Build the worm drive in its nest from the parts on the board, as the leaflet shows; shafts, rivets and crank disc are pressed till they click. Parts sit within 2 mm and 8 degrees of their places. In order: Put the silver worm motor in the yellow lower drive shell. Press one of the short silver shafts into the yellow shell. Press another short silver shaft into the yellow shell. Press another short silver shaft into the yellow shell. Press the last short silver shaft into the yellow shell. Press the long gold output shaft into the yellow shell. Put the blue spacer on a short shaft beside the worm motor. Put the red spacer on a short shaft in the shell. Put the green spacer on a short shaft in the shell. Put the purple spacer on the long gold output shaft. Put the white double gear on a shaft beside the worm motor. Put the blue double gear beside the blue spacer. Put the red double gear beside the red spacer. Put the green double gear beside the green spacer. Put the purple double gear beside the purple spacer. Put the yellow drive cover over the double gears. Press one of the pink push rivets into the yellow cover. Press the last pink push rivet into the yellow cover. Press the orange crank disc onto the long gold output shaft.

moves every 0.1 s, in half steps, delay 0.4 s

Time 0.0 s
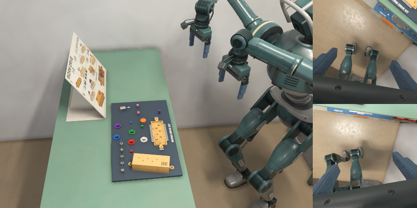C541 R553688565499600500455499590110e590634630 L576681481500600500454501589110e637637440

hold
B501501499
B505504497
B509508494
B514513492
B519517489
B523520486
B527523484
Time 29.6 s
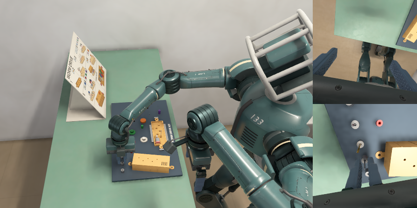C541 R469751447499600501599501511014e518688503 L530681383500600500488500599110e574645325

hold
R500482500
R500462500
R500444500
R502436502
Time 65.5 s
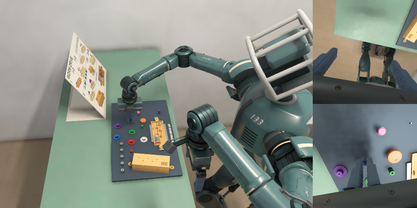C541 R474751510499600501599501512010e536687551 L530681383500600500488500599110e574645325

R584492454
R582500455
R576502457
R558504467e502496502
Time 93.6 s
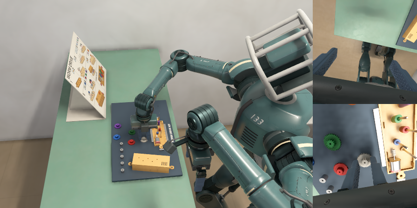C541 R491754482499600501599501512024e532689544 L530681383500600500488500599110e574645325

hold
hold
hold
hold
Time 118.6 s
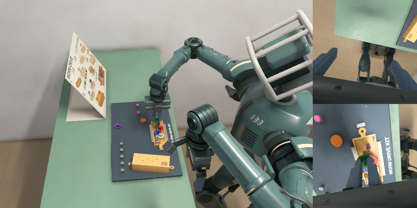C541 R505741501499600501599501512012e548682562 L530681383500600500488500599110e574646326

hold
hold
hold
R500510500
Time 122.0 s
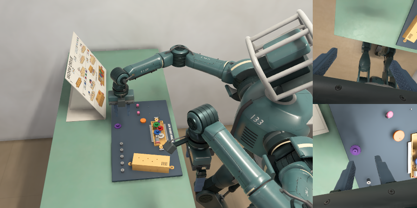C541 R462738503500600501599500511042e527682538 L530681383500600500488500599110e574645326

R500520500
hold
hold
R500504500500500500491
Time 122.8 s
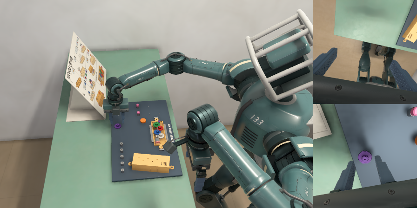C541 R459749504499600502599501512042e526687536 L530681383500600500488500599110e574645326

R500518500
R500510500
hold
hold
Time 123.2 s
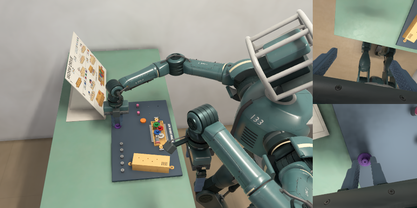C541 R459753504499600502599500512024e526688536 L530681383500600500488500599110e574645326

R500500500500500500476
hold
hold
hold
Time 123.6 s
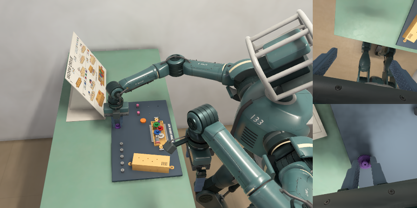C541 R459755504499600502599500512024e526689535 L530681383500600500488500599110e574645326

hold
hold
R500484500
R502462500
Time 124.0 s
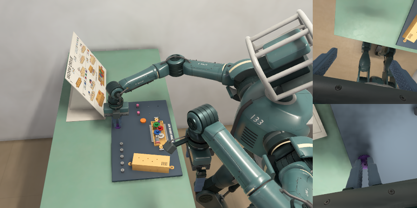C541 R459755504499600502599500512012e526689535 L530681383500600500488500599110e574645326

R508438499
R518422500
R544426503
R572442504
R592468505
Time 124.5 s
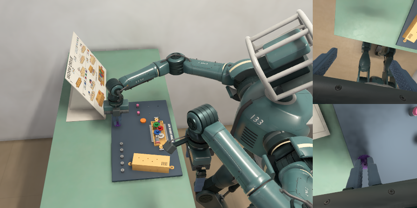C541 R459749504499600502599501511012e526687536 L530681383500600500488500599110e574645326

R600488506
R604498504
R604500504
R600502504
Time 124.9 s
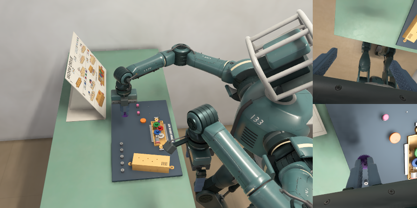C541 R471735504498600502599502511012e532681545 L530681383500600500488500599110e574645326

R592504505e548492540
R572504504e541496529
R550506502e526498519
R526518501e515504510
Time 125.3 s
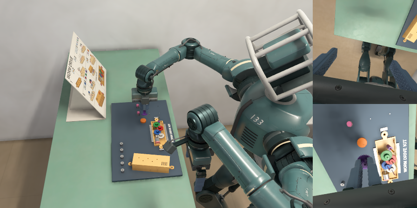C541 R493734505498600501599502511012e544681559 L530681383500600500488500599110e574645325

R508524499
R502516500
R500506500
hold
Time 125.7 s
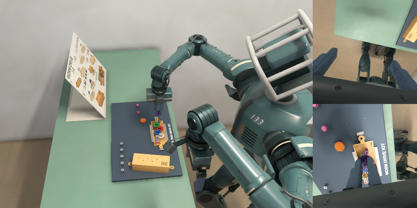C541 R507736506499600501599501511012e552680565 L530681383500600500488500599110e574645325

hold
R500506498
R500512498
R500514498
R498512500
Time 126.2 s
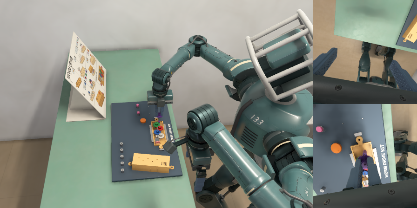C541 R508738506499600501599501511012e553681566 L530681383500600500488500599110e574645325

hold
R500502500
hold
hold
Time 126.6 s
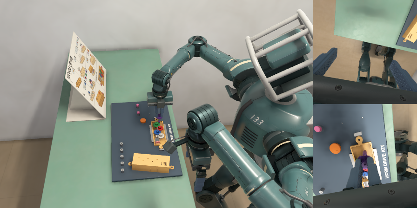C541 R508740505499600501599501511012e553682565 L530681383500600500488500599110e574645326

R500514500
R500528500
R500530498
R500522498
R500512500
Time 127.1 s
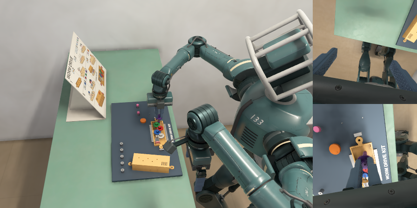C541 R507741506499600501599501511012e552682565 L530681383500600500488500599110e574645326

hold
hold
hold
R500500498500500500510
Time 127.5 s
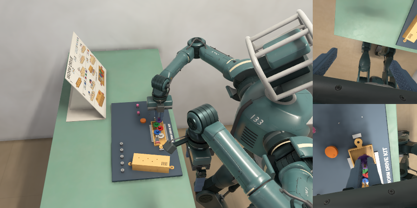C541 R508747506499600501599500511012e552684565 L530681383500600500488500599110e574645326

R500500498500500500507
hold
hold
hold
hold
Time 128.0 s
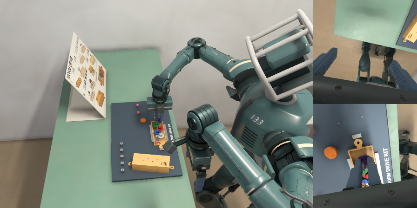C541 R508747506499600501599501511014e552684565 L530681383500600500488500599110e574645325

R500482502
R500464500
R499450494500496500500
R498448486500490500509
R494466463500476500500
R491488439500460500519
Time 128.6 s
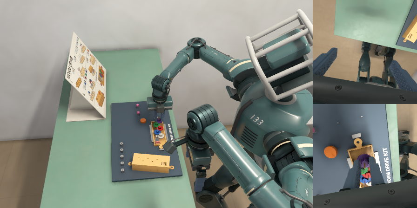C541 R508746506499600501599500511019e552684565 L530681383500600500488500599110e574645325

R488498418500446500500e438496448
R485500404500436500515e431498435
R486500398500432500500e430498425
R486502396498432498515
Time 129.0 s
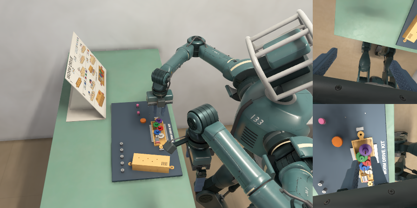C541 R507736500499600501597501525032e546681561 L531681383500600500488500599110e574645326

R486500398498432500500
R486500398500432500513
R486500400500434500500
R487504406500438500508
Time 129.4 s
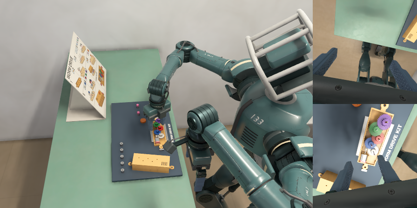C541 R504736481499600501578500562052e535681549 L530681383500600500488501599110e574645325

R489514424498450502500
R492526445498464502500
R496534469500480500500
R497534490
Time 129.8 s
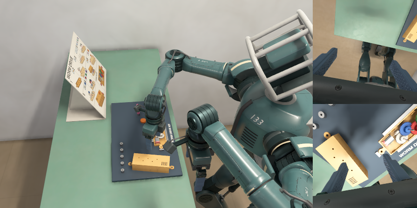C541 R501736459500600501537499593074e523681530 L530681383500600500488501599110e574645326

R498520500
R500506502
hold
hold
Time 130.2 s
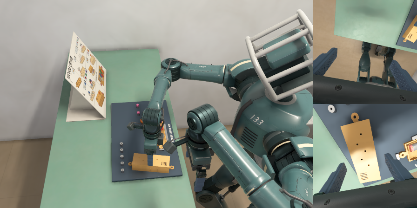C541 R499741446499600501509499600080e519684518 L530681383500600500488500599110e574645326

R500508500500500500492
R500518500500500500489
R500528500
R500530500
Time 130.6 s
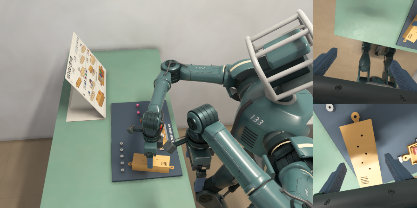C541 R499744446499600501509499600080e520685517 L530681383500600500488500599110e574645326

R500526500
R500520500
R500512500
hold
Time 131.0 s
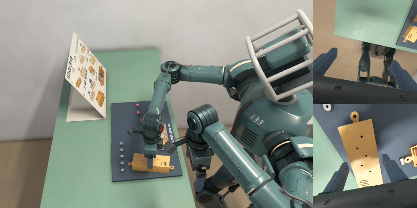C541 R499748446499600501509499600069e520688517 L530681383500600500488500599110e574645326

hold
R500500500498500500460
R500500500498500500460
R502500500500500500460
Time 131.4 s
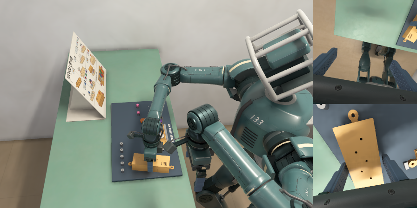C541 R499752446499600501509499600069e520689517 L530681383500600500488500599110e574645326

R502500500502500500460
R500500500500500500490
R500500500500500500490
R500500500500500502490
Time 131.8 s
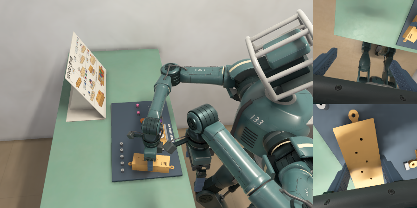C541 R499752446499600501509499600058e520689517 L530681383500600500488500599110e574645326

hold
hold
hold
hold
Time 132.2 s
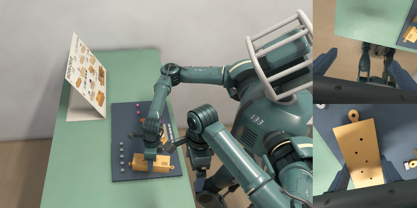C541 R499752446499600501509499600058e520689517 L530681383500600500488500599110e574645326

R500484500
R500464500500502500500
R499440506500506500500
R502424518500514500500
R507426543500534500500
R512442568500556498500e519466565
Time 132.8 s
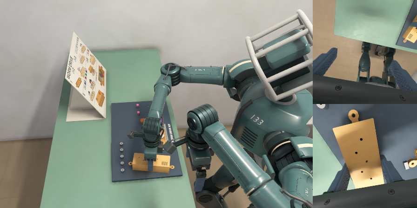C541 R499751446499600501509499600058e520689518 L530681383500600500488500599110e574646326

R516466586500572498500
R517486597500580500500
R519498599500584500500
R519500599500584498500
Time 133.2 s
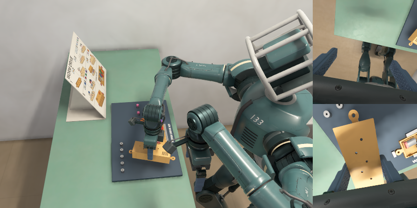C541 R500735453498600501528500596058e522680527 L530681383500600500488500599110e574645325

R517500595502580498500
R516500586502574500500
R512502566500558500500
R509504545500538500500
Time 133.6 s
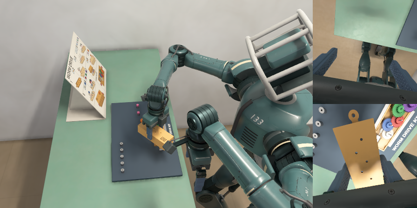C541 R503731471499600500573501568058e529679542 L530681383500600500488500599110e574645325

R503514523502520500500
R501522508
R500516502
hold
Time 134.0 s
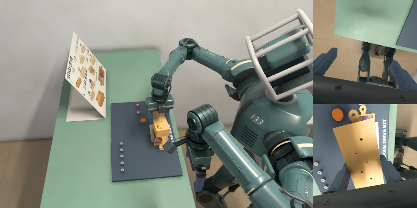C541 R507732490499600500599501517058e543680558 L530681383500600500488500599110e574645325

hold
R500512500
R500526500
R500536500498502500500
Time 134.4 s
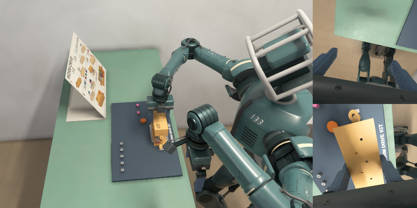C541 R507735492499600501599501512058e543681558 L530681383500600500488500599110e574645325

R500540500
R500534500e500506500
R500528500
R500518500
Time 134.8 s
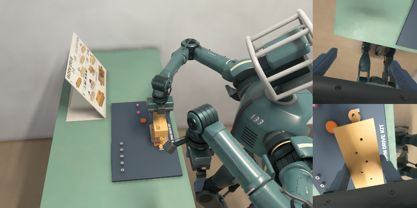C541 R507739492499600501599501512058e543683558 L530681383500600500488500599110e574645325

R500514500
hold
hold
hold
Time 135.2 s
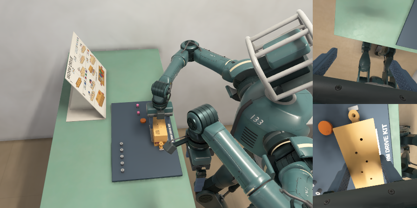C541 R507746493499600501599501511058e543684558 L530681383500600500488500599110e574646326

R500506500
R500510500
R500512500
R500512500
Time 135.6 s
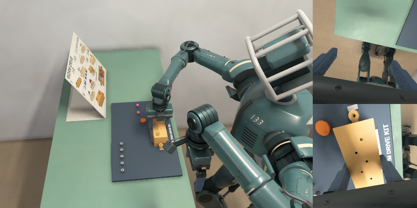C541 R507747493499600500599501511058e543685558 L530681383500600500488500599110e574645326

hold
hold
hold
R500502500502500500512
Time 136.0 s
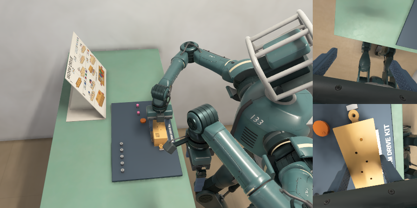C541 R507750493499600501599501511058e543686558 L530681383500600500488500599110e574645326

hold
hold
hold
hold
hold
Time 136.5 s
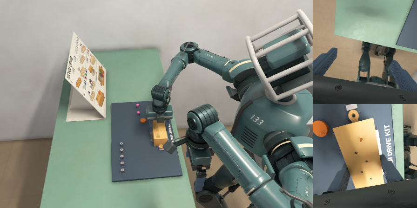C541 R507750493499600501599501511064e543686558 L530681383500600500488500599110e574645326

R500482500
R500464500
R500448502
R495442505500500500493
R484456520
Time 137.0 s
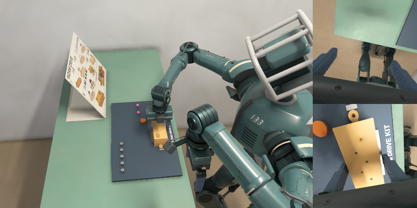C541 R507750493499600501599501511070e543686558 L530681383500600500488500599110e574645326

R469478537500500500485
R455492557
R443498570500500500488
R439500577
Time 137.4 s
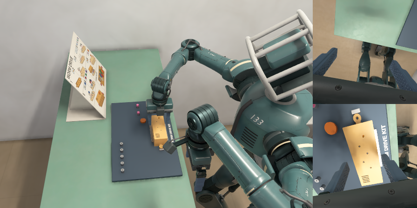C541 R506739494499600501599501511064e544682559 L530681383500600500488500599110e574645326

R437500577500500500489e507490507
R441504574e504494502
R450510563
R467532542
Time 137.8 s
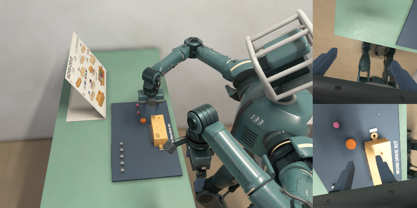C541 R494737509499600501599501511042e548682562 L530681383500600500488500599110e574645326

R479548522
R493548509
R498536502500500500497
R500520500
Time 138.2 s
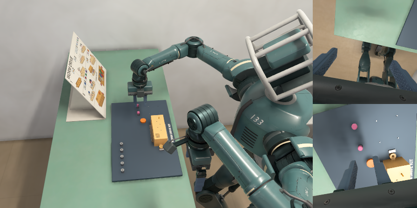C541 R484739522500600501599500511033e548681562 L530681383500600500488500599110e574645325

hold
hold
hold
hold
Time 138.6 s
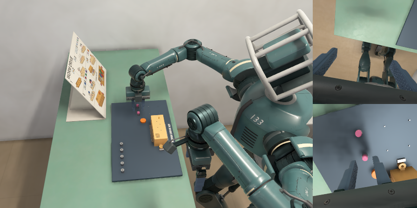C541 R483748524500600501599500512030e547684561 L530681383500600500488500599110e574645325

hold
R500510498500500500494
R502520498500500500493
R502522500
R500518500
R498510500
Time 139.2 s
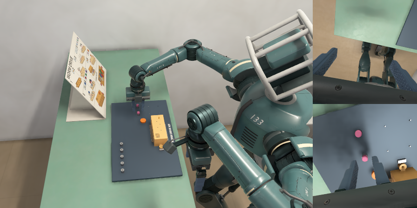C541 R483749524499600501599500511025e547685561 L530681383500600500488500599110e574645326

R500504500
hold
R500500500500500500477
hold
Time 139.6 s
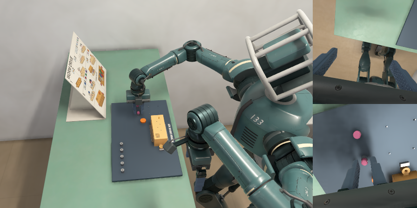C541 R483752524500600501599500512023e547686561 L530681383500600500488500599110e574645326

hold
hold
hold
hold
hold
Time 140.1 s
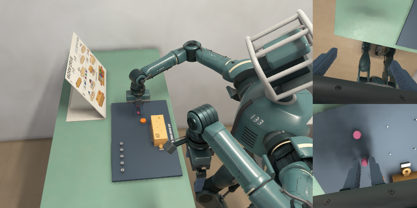C541 R483753524500600501599500512015e547686561 L530681383500600500488500599110e574645326

hold
R500482500
R500462500
R500436500
R502420496
R511418479
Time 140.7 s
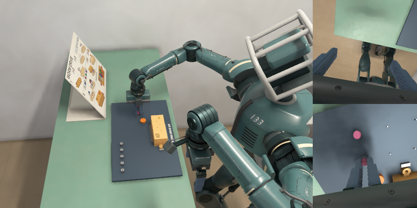C541 R483752524500600501599500512011e547686561 L530681383500600500488500599110e574645326

R521430460
R534458436e491482495
R542484418e488488486
R547498409e478496481
